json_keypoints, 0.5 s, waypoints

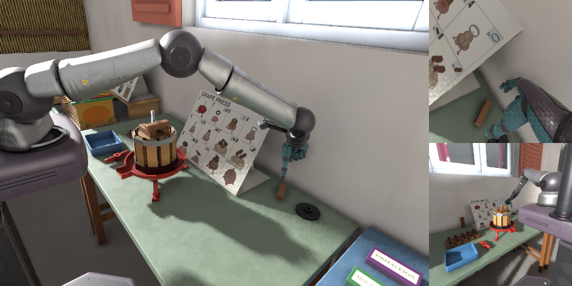R 715 -252 123, 0 1 -100, 87 50 0, 94, tips 15 -8 124, 24 101 125, 6 101 126, -10 41 66, -21 39 59. Base. Camera 64 -661 569, 56 69 -46, 79 -61 5
{"arm": {"points": [715.7, -252.8, 243.3, 665.7, -280.3, 123.4, 764.6, -223.7, 123.3], "thumb": [14.7, -7.6, 124.1], "index": [23.8, 101.1, 125.3], "middle": [5.9, 101.4, 125.7], "ring": [-9.8, 40.5, 65.9], "little": [-21.1, 39.0, 59.5]}, "base": [0.0, 0.0, 0.000]}

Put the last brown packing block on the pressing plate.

{"arm": {"points": [719.8, -250.7, 145.5, 670.2, -278.8, 25.5, 770.1, -223.9, 25.5], "thumb": [14.8, -7.6, 124.1], "index": [23.7, 100.8, 125.1], "middle": [5.9, 101.6, 125.7], "ring": [-9.8, 40.6, 65.5], "little": [-20.9, 38.9, 59.5]}, "base": [0.0, -0.1, 0.000]}
